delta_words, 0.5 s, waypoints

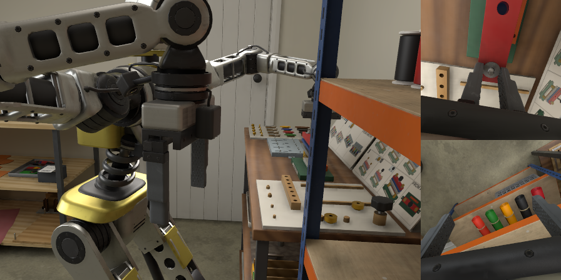R -33 178 432, 0 100 0, 33 0 94, 110. L 341 270 1107, 1 100 5, 99 0 -13, 22. Base. Camera 399, 0 24 97, 100 -2 0

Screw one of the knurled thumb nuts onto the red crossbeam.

R right 1 away 1 tipaway 0 L up 4 open 12 B500500500
